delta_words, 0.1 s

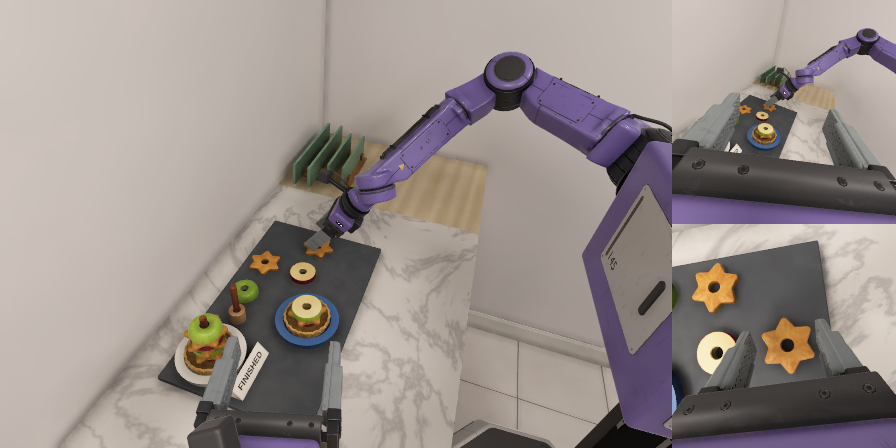R -12 650 742, -56 81 17, 29 0 96, 68. L -36 377 239, 7 7 100, 100 -6 -6, 94. Camera 709, 3 64 77, 100 -5 0

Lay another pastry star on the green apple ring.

R away 1 tipaway 0 L right 0
